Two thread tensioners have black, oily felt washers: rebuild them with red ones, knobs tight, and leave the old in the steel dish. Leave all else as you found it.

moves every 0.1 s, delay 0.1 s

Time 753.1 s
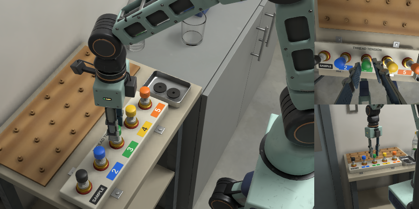C550 R481720416500600500503500600034e554602404

R500500500501444499500
R500500500500445499500
R500500500500444500500e500500501
R500500500500445500500
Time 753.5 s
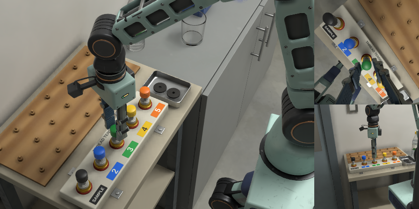C550 R481720416500600500428500569034e554602406

R500500499500445500500
R500500500501444500500
R500500500501443500500
R500500500500445500500
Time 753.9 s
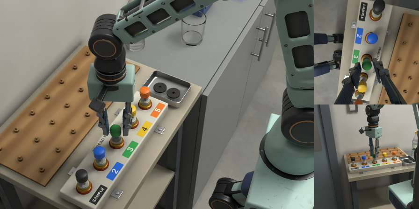C550 R481720416500600500400500493034e554602407

R500500500500444500500
R500500500501444500500
R500500500501455500500
R500500500500474500500
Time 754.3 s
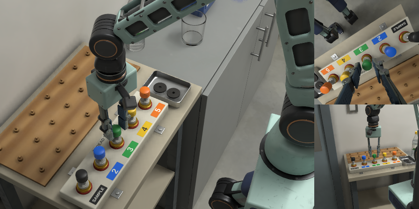C550 R481720416500600500437500422034e555602410

R500500500500490500500
R500500500
hold
R500500500500500500484
hold
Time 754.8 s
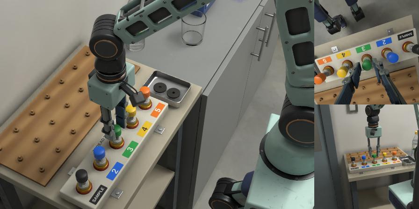C550 R481720416500600500450500413034e555602410

hold
hold
hold
hold
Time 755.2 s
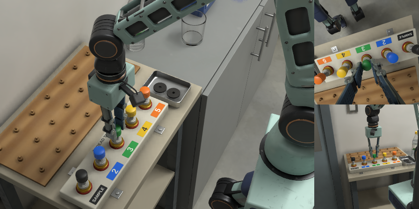C550 R481720415500600500450500413024e555602410

R500500501500504500500
R500500501500524500500
R500500501499544500500
R500500501499554500500
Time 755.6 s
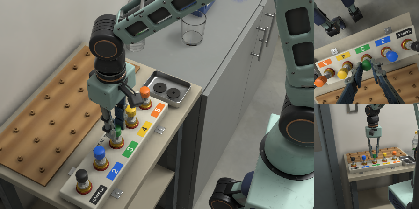C550 R481720415500600500438500421024e555602410

R500500501499556500500
R501500501499557500500
R501500501500556500500
R501500501500556500500
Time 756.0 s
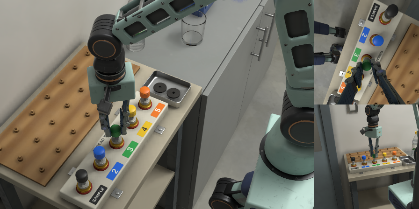C550 R481720415500600500400500491024e554602408

R501500501500557501500
R501500501500557501500
R501500501500556500500
R501500501500557500500
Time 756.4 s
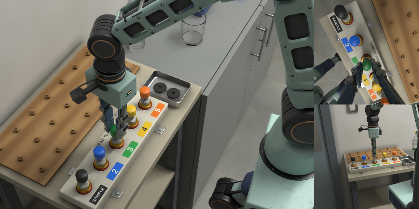C550 R481720415500600500426500568024e554602406

R501500501500557501500
R501500501500556501500
R501500501499556500500
R501500500499557500500
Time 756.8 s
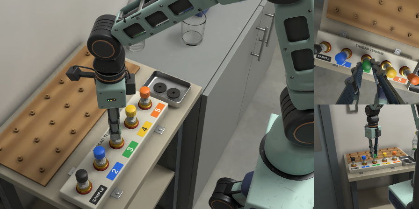C550 R481720416500600500501500600024e554602404

R501500500500556500500
R501500500500556500500
R501500500499556501500
R501500500499556501500
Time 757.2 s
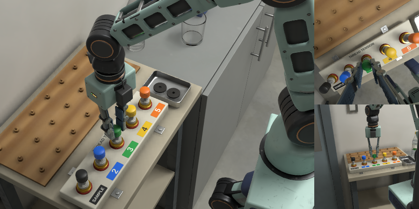C550 R481720416500600500575499566024e553602402

R501500500500556501500e500501491
R501500500500556500500
R501500500500556501500
R501500500500555501500
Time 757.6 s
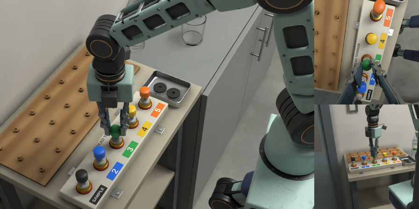C550 R481720416501600500599499487024e553603399

R501500500499555501500
R501500500499556501500
R501500500500554500500
R500500500500544500500
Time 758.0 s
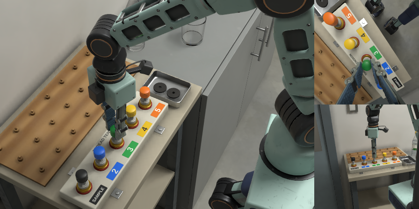C550 R481720416500600500558500418024e553603396

R500500500500533500500
R500500500500524500500
R500500500500517500500
R500500500500509500500
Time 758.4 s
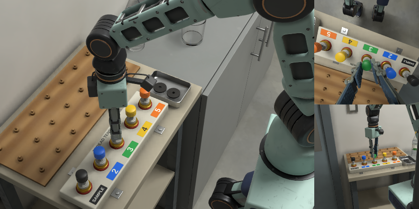C550 R481720416500600500509500400024e552603394

R500500500
hold
hold
R500500500500502500513
hold
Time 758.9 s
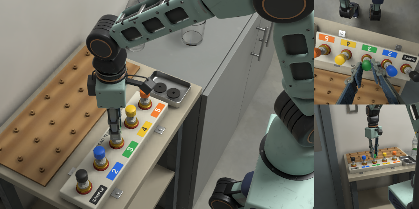C550 R481720416500600500502500400024e552603394

R500500500500501500500
hold
hold
hold
R500489500
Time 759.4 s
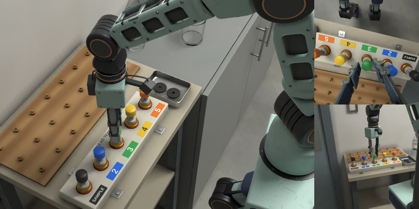C550 R481720416500600500501500400038e552603394

R500478500500497500540
R501477500500479500540
R501481500500460500540
R501481501500451500540
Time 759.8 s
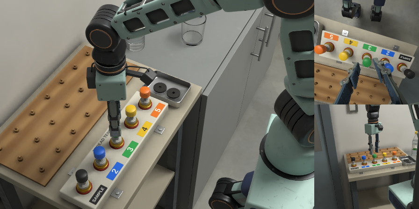C550 R481713416500600500514500401045e556602396

R503480501500450499540
R505479501500450499529
R506479502501449500500
R508480503500450500500
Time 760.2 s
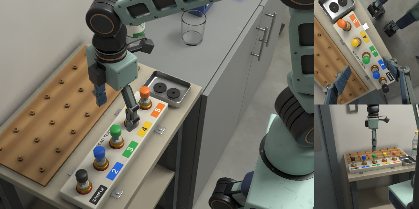C550 R482705416500600500577500437100e561600399

R510481503500450500500
R511482503500450500500
R512484503501450499500
R511488503501450499500
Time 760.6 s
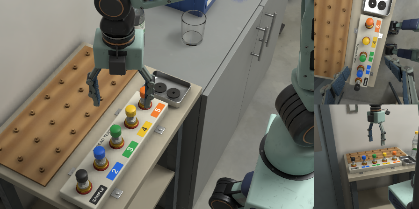C550 R486696417499600500600501507100e569598402

R510491503500449499500
R508494503500450499500
R505496501500453500500
R502499500500471500500
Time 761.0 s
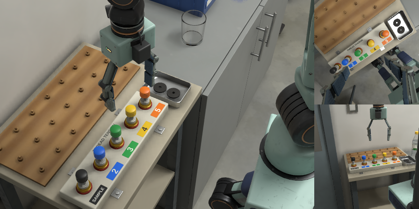C550 R491692419500600500568500574100e574598403

hold
hold
R500500500500500500500
hold
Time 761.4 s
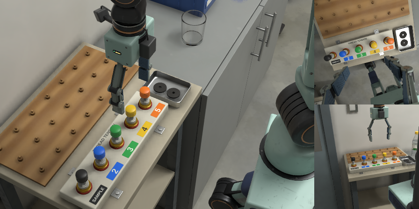C550 R491691419500600500547500589100e575598403

hold
hold
hold
hold
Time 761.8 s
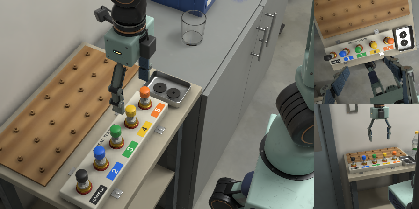C550 R491691419500600500546500589100e575598403

hold
hold
hold
hold
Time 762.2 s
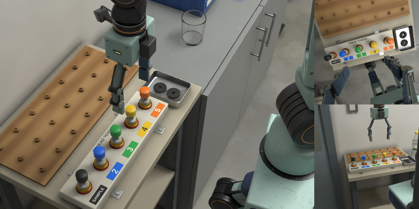C550 R491691419500600500546500589100e575598403

done
